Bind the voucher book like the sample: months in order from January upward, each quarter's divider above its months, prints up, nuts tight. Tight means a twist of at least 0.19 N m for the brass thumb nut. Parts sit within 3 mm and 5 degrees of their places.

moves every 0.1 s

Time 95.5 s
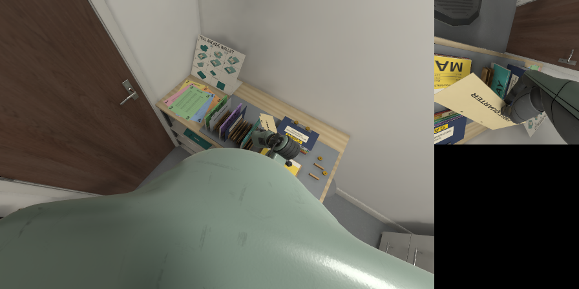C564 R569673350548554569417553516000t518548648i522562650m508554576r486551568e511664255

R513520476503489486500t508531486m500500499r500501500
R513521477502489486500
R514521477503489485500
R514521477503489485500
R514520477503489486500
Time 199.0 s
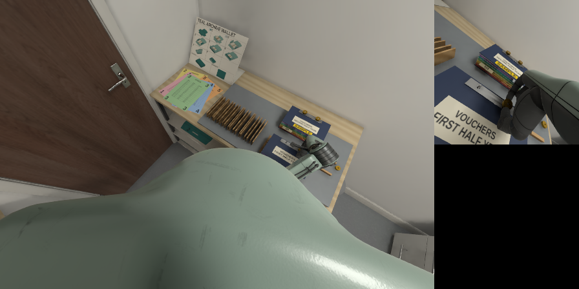C564 R616686332500600500560500580009t523536628i524575630m508554576r487551568e532660265

R495500495t500502499i500497499
R498500492t500499500i500499499
R501500490t500498500i501499499
R504500487t500497501
R505501487i501497499
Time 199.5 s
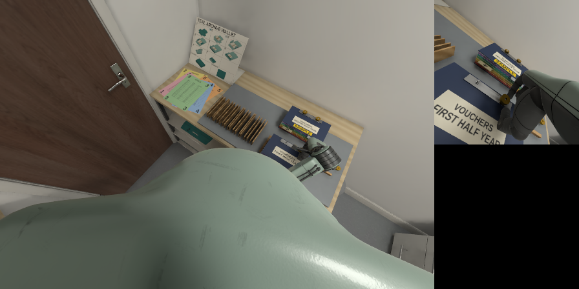C564 R617686328500600500560500580013t523535628i524581631m508554576r487551568e532660264

R510501501t500498500
R514501516i500497499
R505500516t500499500i499500499m500499503r500499502
R492500508i499501500m500499507r500499506
R485499506r500499506
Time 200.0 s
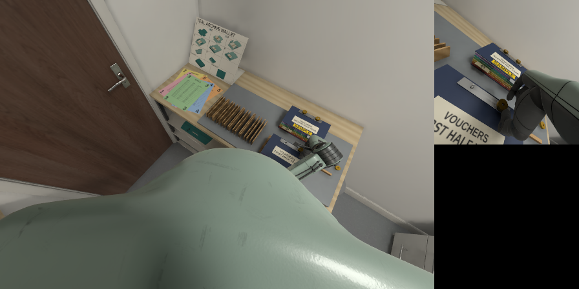C564 R619686332499600500560500580013t520533628i523578630m508553581r487550571e535659266

R484500510i500501500m500500505r500499505
R487500515t504501500i500501500
R491500515r500499501
R489500499
R486500483m500500501
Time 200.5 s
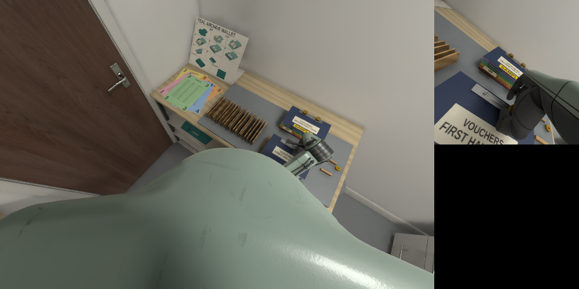C565 R612686334500600500560500580014t523533629i523579630m508553584r487549575e531660265

R494499483t499500500m500499503r500500503
R507499491m500500504r500499504
R515501495
R516501491m500500502
R512500485
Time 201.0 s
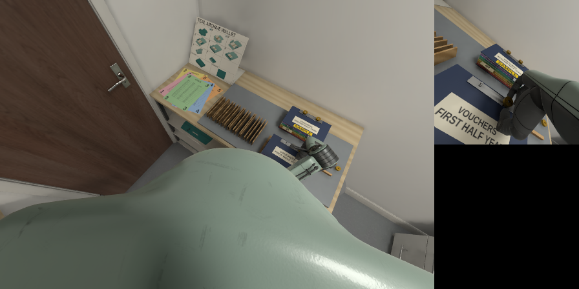C565 R616686329500600500560500580015t523533629i523582631m508552589r487548579e531660263

R509499486
R512500501i500496499
R514500517i500496500
R505500517i500499500
R492500508i500501500r500500501
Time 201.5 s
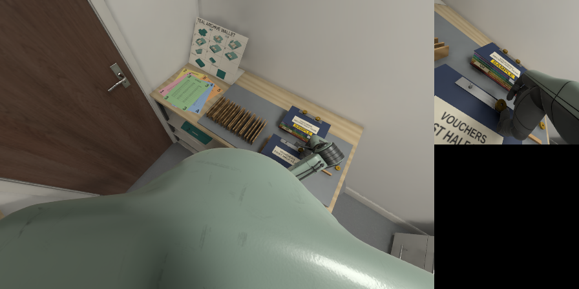C564 R620686332499600500560501580014t521532629i523578630m508552589r487548579e535659266

R485500505
R484500509
R488500515t503501499
R492501515
R489500499t502502498
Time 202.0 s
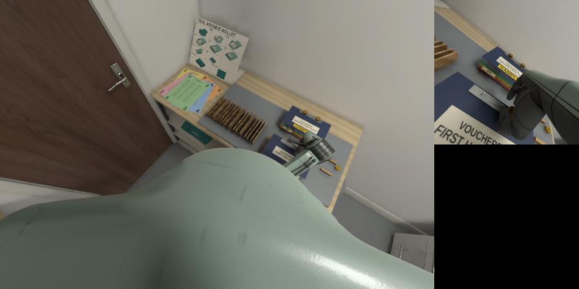C564 R614686336500600500560500580014t523533629i523580630m508552589r487548580e532660266

R485499483
R494499483t499500500m500500501
R508500492
R515501495
R516501491
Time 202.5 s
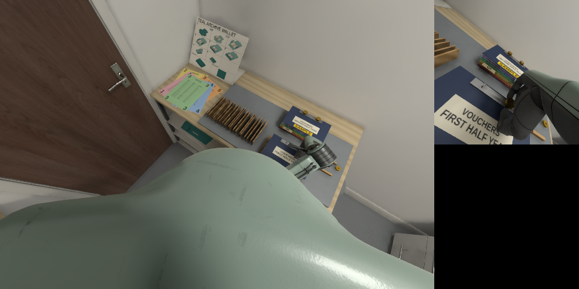C565 R615686330500600500560500580015t522533628i523582631m508552590r487548580e531661263

R512500485i500498500
R508499486i500497500
R511500501i500496499
R514501517i500496499
R505501517i500499499
